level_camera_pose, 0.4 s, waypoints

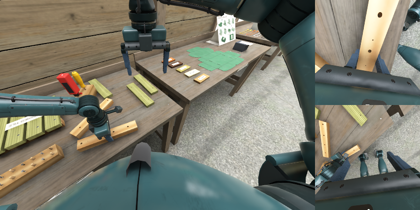R -35 184 334, 0 100 0, 99 0 12, 110. L -233 475 241, 0 100 0, 41 0 -91, 44. Base. Camera 501, 0 73 68, 100 0 0
R491546334500600500599500512110 L442619310500600500541500409044 B500500500

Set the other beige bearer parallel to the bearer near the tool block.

L448610318500600500578500437029
